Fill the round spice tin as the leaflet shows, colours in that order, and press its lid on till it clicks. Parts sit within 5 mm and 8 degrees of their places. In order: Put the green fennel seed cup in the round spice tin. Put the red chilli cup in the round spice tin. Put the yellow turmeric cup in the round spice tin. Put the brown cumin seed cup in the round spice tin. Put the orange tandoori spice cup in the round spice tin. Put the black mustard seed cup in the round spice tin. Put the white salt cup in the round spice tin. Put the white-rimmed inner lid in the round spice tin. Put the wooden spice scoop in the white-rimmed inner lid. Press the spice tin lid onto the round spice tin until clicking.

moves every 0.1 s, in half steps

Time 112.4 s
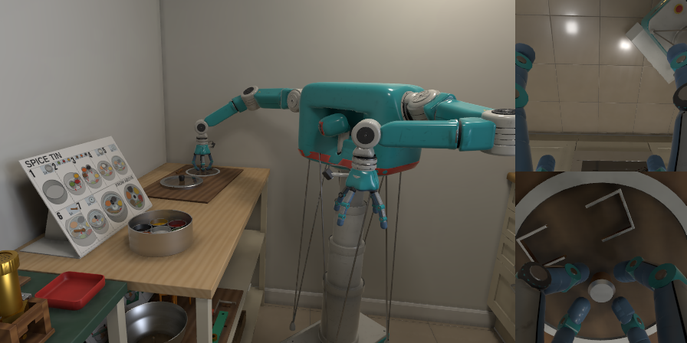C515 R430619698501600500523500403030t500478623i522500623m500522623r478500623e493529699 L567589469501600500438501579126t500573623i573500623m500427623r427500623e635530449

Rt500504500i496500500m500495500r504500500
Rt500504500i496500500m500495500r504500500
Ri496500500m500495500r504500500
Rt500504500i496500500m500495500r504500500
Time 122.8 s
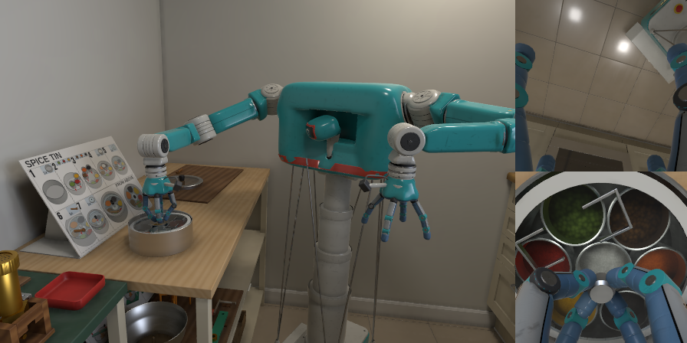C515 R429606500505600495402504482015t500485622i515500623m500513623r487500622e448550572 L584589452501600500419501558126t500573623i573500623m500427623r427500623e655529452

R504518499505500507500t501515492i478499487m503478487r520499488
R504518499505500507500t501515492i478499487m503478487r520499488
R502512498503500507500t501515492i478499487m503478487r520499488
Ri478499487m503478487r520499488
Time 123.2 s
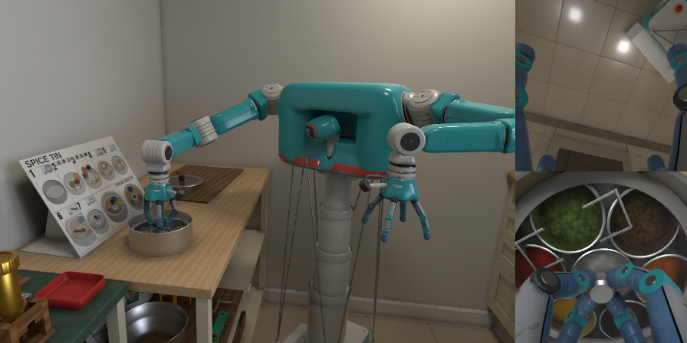C515 R429610499501600498402500482015t500485622i515500623m500513623r487500622e450552570 L584589452501600500419501558126t500573623i573500623m500427623r427500623e655529452

Ri478499487m503478487r520499488
Ri478499487m503478487r520499488
Rt501515492i479499488m502479488r519499489
Rt500507496i489499495m501490495r510499495
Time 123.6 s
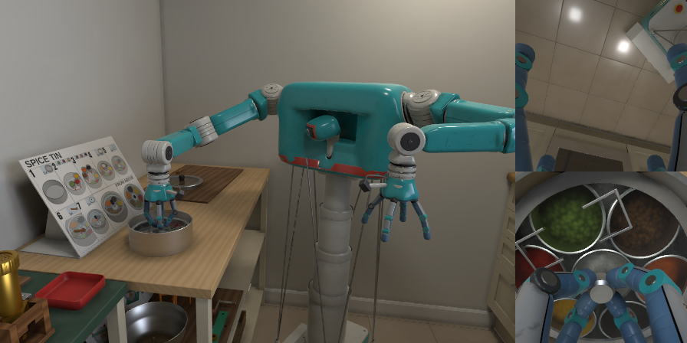C515 R429610499501600498402500482015t500485622i515500623m500513623r487500622e450552570 L584589452501600500419501558126t500573623i573500623m500427623r427500623e655529452

Rt500499500i500500501m500500501r500500501
Rt500498500i502500500m500502500r498500500
R502498502t500497500i503500500m500503500r497500500
Ri502500499
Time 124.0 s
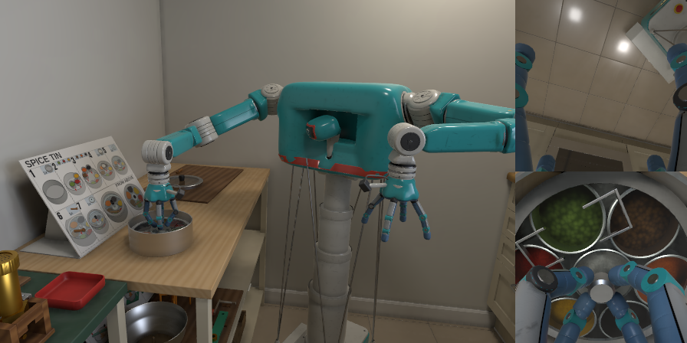C515 R429610499501600498402500482020t500483623i517500623m500516624r484500623e450552570 L584589452501600500419501558126t500573623i573500623m500427623r427500623e655529452

hold
Rm500503500r498500500
Ri501500500r498500500
Rr498500500
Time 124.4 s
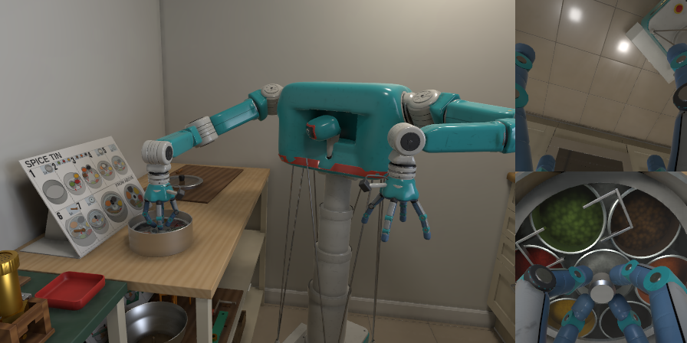C515 R429610499501600498402500482024t500481623i519500623m500519623r482500623e450552570 L584589452501600500419501558126t500573623i573500623m500427623r427500623e655529452

Rt500499500r498500500
hold
hold
hold
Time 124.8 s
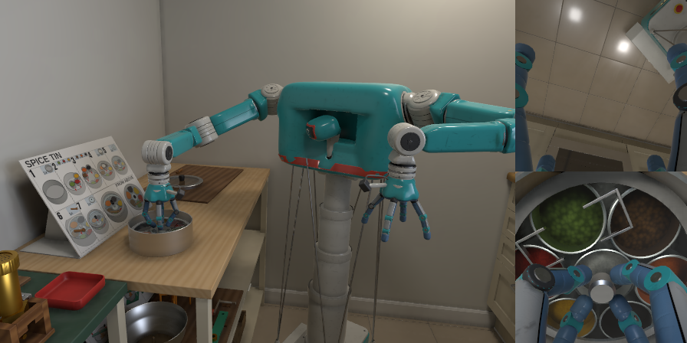C515 R429610499501600498402500482025t500481623i519500623m500519623r481500623e450552570 L584589452501600500419501558126t500573623i573500623m500427623r427500623e655529452

hold
Re507514497
Re513526494
Re516528493
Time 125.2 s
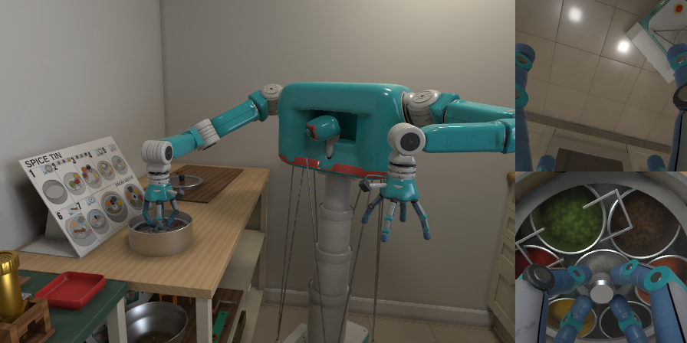C515 R429610499501600498402500482025t500480623i519500623m500519623r481500623e451555570 L584589452501600500419501558126t500573623i573500623m500427623r427500623e655529452

Re515524495
Re514520492
hold
R500496500
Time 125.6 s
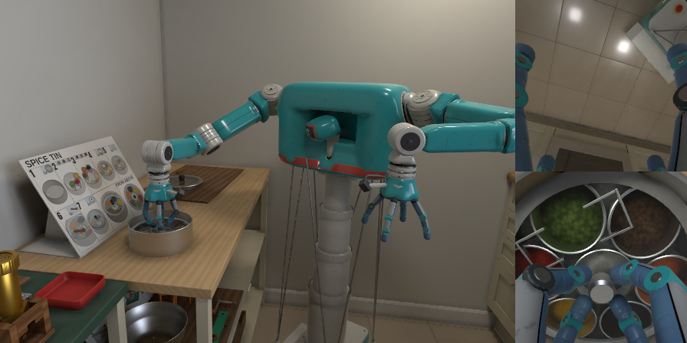C515 R430610499501600498402501482025t500480623i519500623m500519623r481500623e454559569 L584589452501600500419501558126t500573623i573500623m500427623r427500623e655529452

hold
hold
R501468504
R500440512t500499500i502500500m500501499r499500500
R493434537
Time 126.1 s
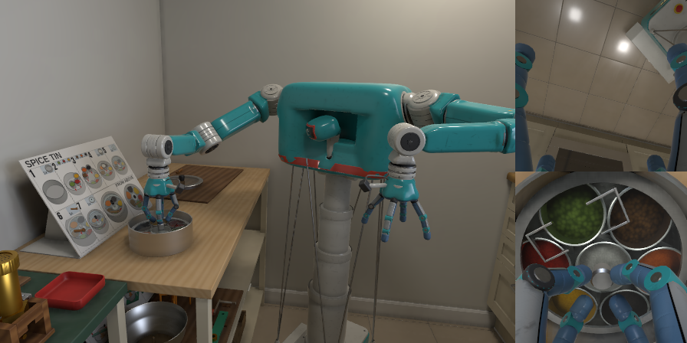C515 R429604500501600498402500482025t500480623i519500623m500519623r480500623e452557570 L584589452501600500419501558126t500573623i573500623m500427623r427500623e655529452

R489444565i501500500m500501500
R484466591
R482486604e466510599
R481498608e467496608
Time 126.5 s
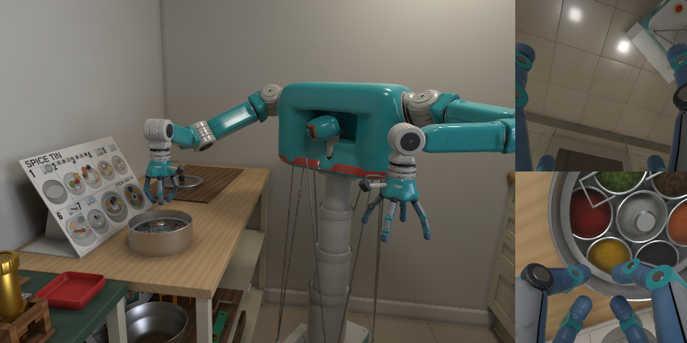C515 R426597518500600497402500482027t500480623i521500623m500520623r480500623e445558588 L584589452501600500419501558126t500573623i573500623m500427623r427500623e655530452

R481498608e470480610
R483498609e479478608
R483500609502504498500
R481500608502510498500
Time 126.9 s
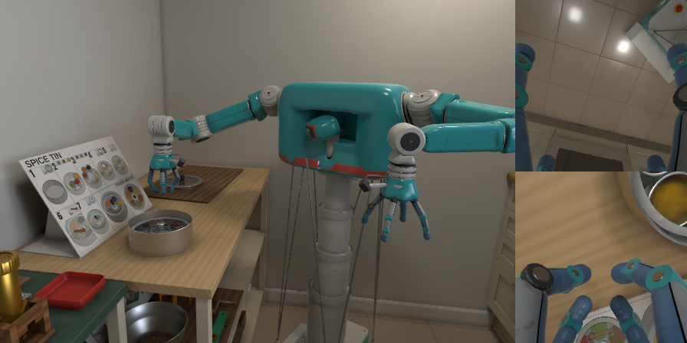C515 R422597541501600498401500483027t500480623i521500623m500520623r480500623e441555612 L584589452501600500419501558126t500573623i573500623m500427623r427500623e655529452

R479498606500514500500
R481498606500518500500
R483498609500520500500
R483498609502522500500
